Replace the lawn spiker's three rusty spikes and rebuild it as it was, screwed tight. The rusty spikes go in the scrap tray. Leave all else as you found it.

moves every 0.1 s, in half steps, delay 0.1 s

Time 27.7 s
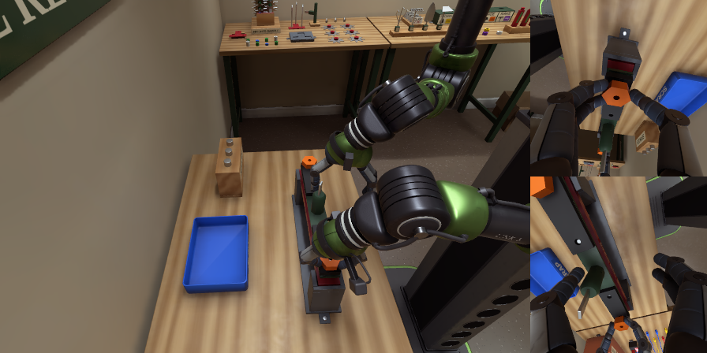C543 R537624363501600500597499477097t500442645i512556646m488555646e607592423 L525630323500597524401503488027t500522644i512478646m488478646e627590309

R502498502
hold
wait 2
R504502494
R502504486
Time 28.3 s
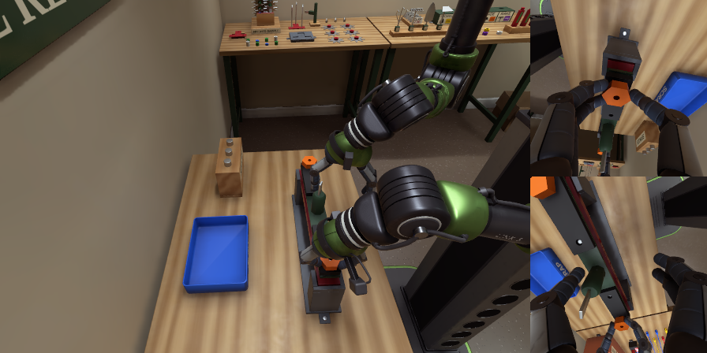C543 R537624364500600500597500477096t500443645i512556646m488555646e607592423 L525630323500597524401503488027t500522644i512478646m488478646e627590309

R494502476
R484500470
R484500462
R491498454
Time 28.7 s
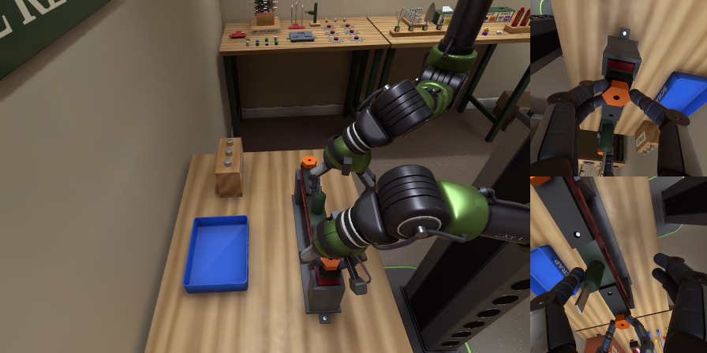C543 R535625360500600500597500476098t500441645i512556646m488555646e605593420 L525630323500597524401503488027t500522644i512478646m488478646e627590309

R507498454t500504501
R520498460t500506501
R534498472t500507501
R542498486t500508501
